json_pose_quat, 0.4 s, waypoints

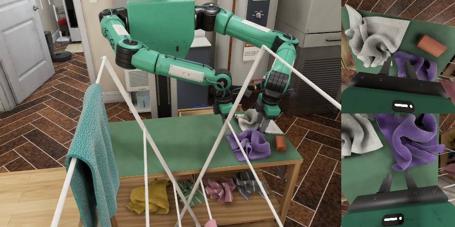R 618 213 891, 15 12 -98, 99 -2 15, 38. L 618 354 895, -15 -9 -99, 99 -2 -15, 38. Base. Camera 1498 -81 1531, -85 7 -53, 10 99 -4
{"right": {"position": [0.618, 0.213, 0.891], "rotation": [0.012, 0.708, 0.699, 0.095], "gripper": 0.038}, "left": {"position": [0.618, 0.354, 0.895], "rotation": [0.020, -0.710, -0.698, 0.084], "gripper": 0.038}, "base": [0.000, 0.000, 0.000]}

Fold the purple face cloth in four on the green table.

{"right": {"position": [0.621, 0.225, 0.858]}, "left": {"position": [0.615, 0.349, 0.860], "rotation": [0.007, -0.713, -0.699, 0.057]}}
